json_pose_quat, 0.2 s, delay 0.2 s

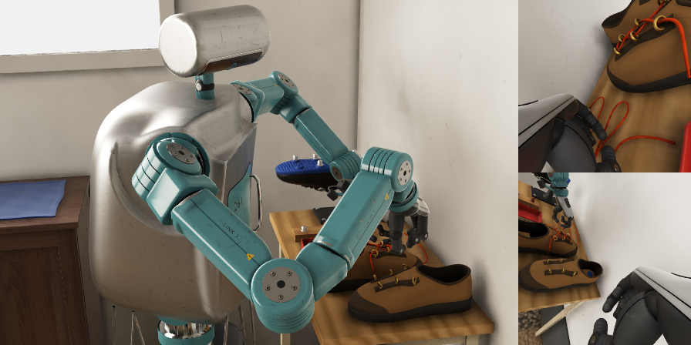R 477 -100 239, 0 0 -100, 51 86 0, 4, tips 18 33 107, 18 61 108, 6 43 74. L 408 406 20, 0 0 -100, -95 32 0, 5, tips 18 -33 106, 18 -62 108, 7 -44 74. Base. Camera 469 -1337 817, -20 92 -32, 98 21 -2
{"right": {"position": [0.477, -0.100, 0.239], "rotation": [0.000, 0.262, 0.965, 0.001], "gripper": 0.004, "thumb": [0.018, 0.033, 0.107], "index": [0.018, 0.061, 0.108], "middle": [0.006, 0.043, 0.074]}, "left": {"position": [0.408, 0.406, 0.020], "rotation": [0.002, -0.583, 0.812, -0.001], "gripper": 0.005, "thumb": [0.018, -0.033, 0.106], "index": [0.018, -0.062, 0.108], "middle": [0.007, -0.044, 0.074]}, "base": [0.000, 0.000, 0.000]}

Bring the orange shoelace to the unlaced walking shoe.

{"right": {"rotation": [0.001, 0.263, 0.965, 0.001], "gripper": 0.005, "index": [0.017, 0.060, 0.108], "middle": [0.006, 0.044, 0.074]}, "left": {"position": [0.396, 0.388, 0.027], "rotation": [-0.002, -0.456, 0.890, -0.002], "middle": [0.007, -0.044, 0.073]}}
